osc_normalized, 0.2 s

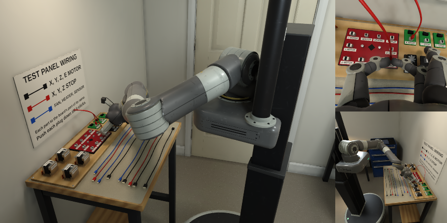R 640 87 45, 64 13 -75, 25 -97 5, 0, tips 0 -13 158, 30 95 177, 0 10 160, -30 95 177. Base. Camera -155 898 694, 43 -78 -45, -88 -48 -1

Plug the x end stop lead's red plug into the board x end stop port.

[-0.008, 0.002, -0.007, -0.012, 0.100, -0.008, 1.00, 0.000, 0.009, -0.004, 0.000, 0.000, 0.000, 0.000, -0.018, -0.012, 0.000, 0.000, 0.000, 0.000, 0.000, 0.000]
